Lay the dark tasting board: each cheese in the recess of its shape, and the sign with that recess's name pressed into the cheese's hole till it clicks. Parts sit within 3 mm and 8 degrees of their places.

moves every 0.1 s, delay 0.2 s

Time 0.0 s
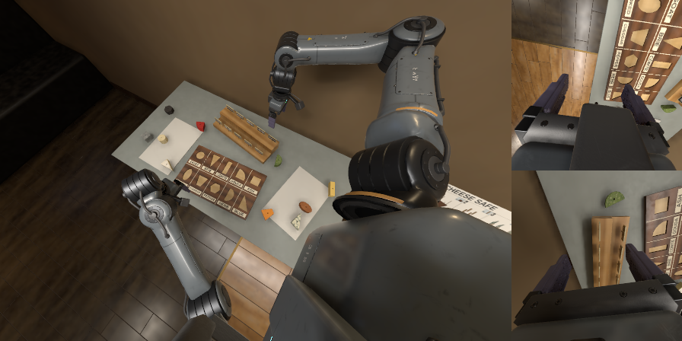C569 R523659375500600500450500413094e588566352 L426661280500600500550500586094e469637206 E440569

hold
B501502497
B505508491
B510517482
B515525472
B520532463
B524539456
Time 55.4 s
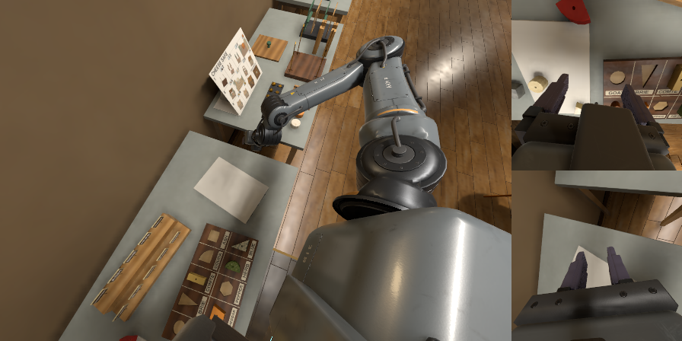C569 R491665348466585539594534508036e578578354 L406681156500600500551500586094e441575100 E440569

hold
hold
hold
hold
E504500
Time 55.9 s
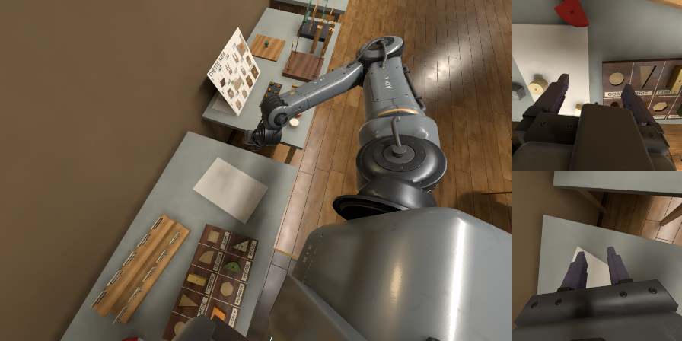C569 R491665348466586539594534507036e578578354 L406681155500600500550500586094e440575101 E440569

E521500
E547500
E579500
E608500
E632500
E648500
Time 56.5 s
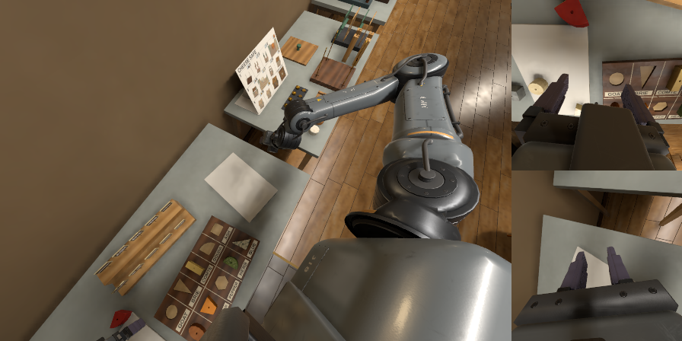C569 R524665345479586547592534480036e609578326 L387681186500600500573500568094e404575124 E457569

E654500
E651501
E638501
E616500
E587500
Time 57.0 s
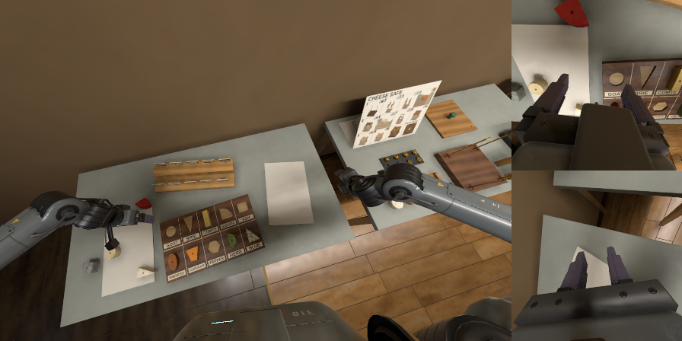C569 R597665292520586548548534419036e641578217 L386681282500600500600500493094e353575228 E504569

E554500
hold
hold
hold
hold
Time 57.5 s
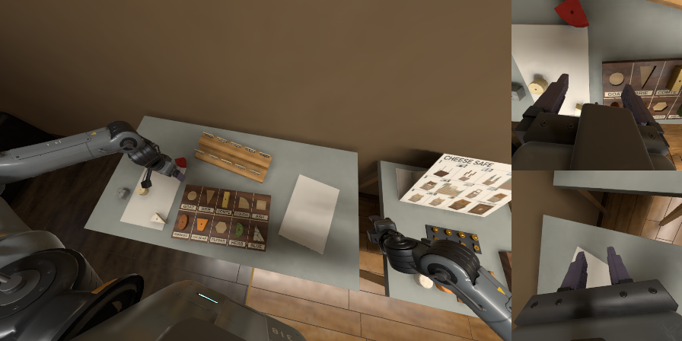C569 R609665259534586539521534408036e628578174 L407681314500600500593500463094e358575273 E521569

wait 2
L491506490500508500470
L482512479500517500500
L476516471500525500500
L474518468500532500500
L475517467500535500500
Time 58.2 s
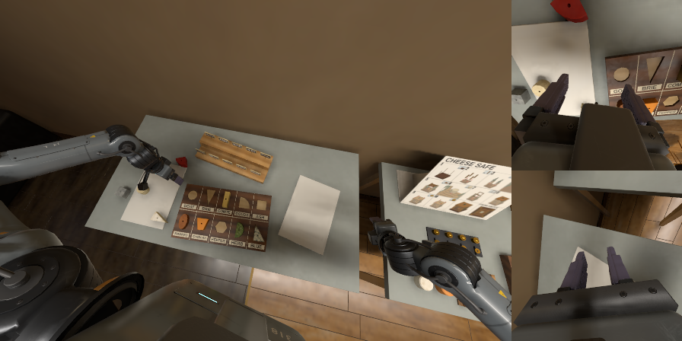C569 R610665259534586539521534408036e628578173 L403684310500600500587500451094e356573271 E522569

L477516467500535500500
L479515467500535499500
L480515466500536499500
L480516463501536500500
L481516461501534500500
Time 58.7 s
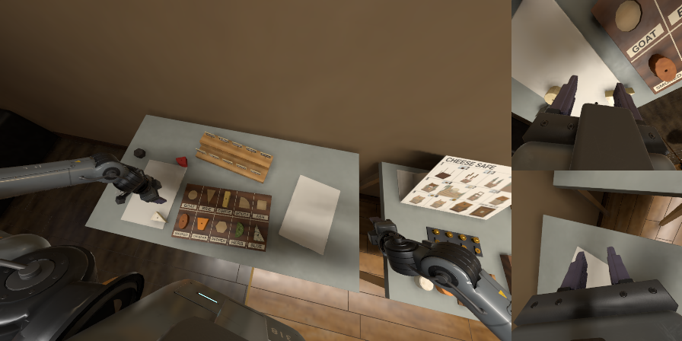C569 R610665259534586539521534408036e628578173 L388694290500600499533499406064e351566260 E522569

L485514466500527500500
L490511474500518500500
L495505486500509500500
L498501495
hold
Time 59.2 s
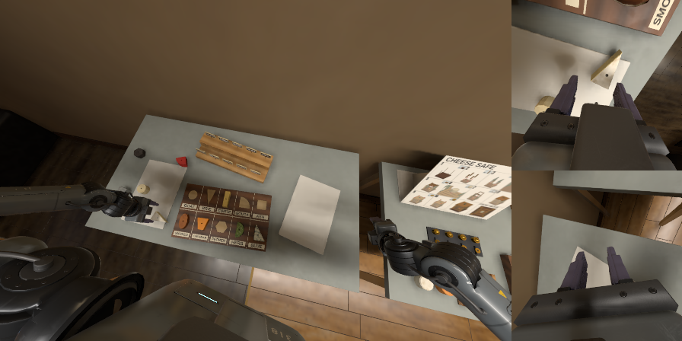C569 R610665259534586539521534408036e628578173 L380701273500600500484500401064e350563258 E522569

hold
L501511500500501500500
L501521501
L502523501
L501519500
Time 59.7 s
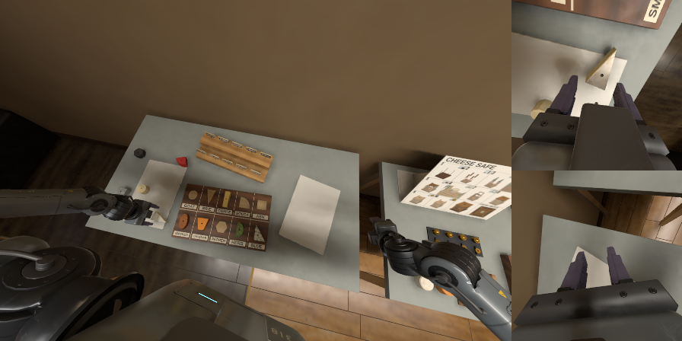C569 R609665259534586539521534408036e628578173 L380706272500600500483500402064e351567260 E522569

L500512499
hold
L499500501
hold
hold
